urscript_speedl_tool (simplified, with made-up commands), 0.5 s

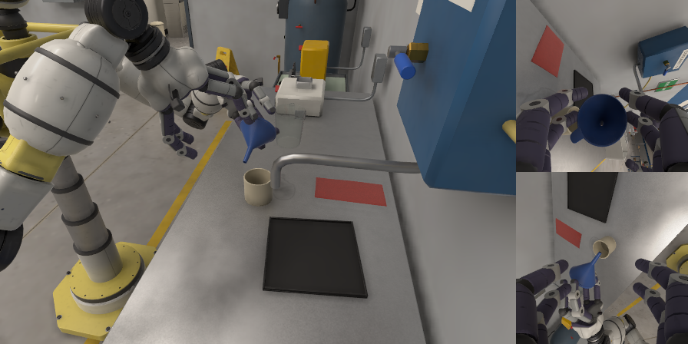R -113 382 734, 42 85 32, -86 48 -15, 145, tips 29 -85 235, 29 85 235, -29 85 235, -29 -85 235. L 12 448 872, 53 20 -82, -16 -93 -33, 66, tips 29 48 233, 29 -43 233, -29 -64 234, -29 66 235. Camera 661, -1 58 81, 100 1 0

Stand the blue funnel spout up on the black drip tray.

right: speedl(in_tool([-0.075, -0.108, 0.087, -0.11, -0.14, 0.65]), a=5)
right: rq_move(72)
right: set_thumb([0.000, 0.000, 0.000])
right: set_index([0.000, 0.000, 0.000])
right: set_middle([0.000, 0.000, 0.000])
right: set_ring([0.000, 0.000, 0.000])
left: speedl(in_tool([0.025, -0.039, -0.036, -0.21, 0.17, -0.60]), a=5)
left: rq_move(172)
left: set_thumb([0.000, 0.000, 0.000])
left: set_index([0.000, 0.000, 0.000])
left: set_middle([0.000, 0.000, 0.000])
left: set_ring([0.000, 0.000, 0.000])
